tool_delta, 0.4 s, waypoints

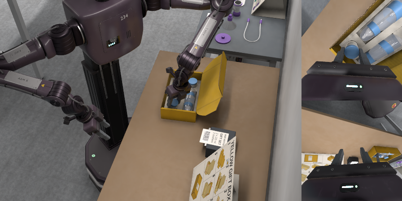R -253 1260 970, 48 88 6, -9 -2 100, 53. L 30 1384 1221, -23 97 5, 84 18 51, 44. Base. Camera 1456, -4 74 67, 100 6 0

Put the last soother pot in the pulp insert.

R500500500 L504497505485486500492 B500500500
